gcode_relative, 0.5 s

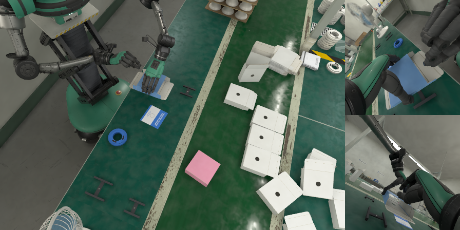R 421 76 129, 87 32 -38, 35 13 93, 0, tips 15 36 124, 16 57 125, 6 43 74, -9 40 66, -21 39 59. L 517 71 89, 1 -4 -100, -24 97 -5, 96, tips 15 17 119, 21 -110 121, 4 -109 123, -13 -109 120, -28 -103 103. Base. Camera 1053 -445 1039, -30 41 -86, 74 67 6

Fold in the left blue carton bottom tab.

T2 M100 (thumb) 0.6 1.0 0.2
T2 M100 (middle) 0.0 1.0 0.5
M100 (base) -14.6 37.1 0.0
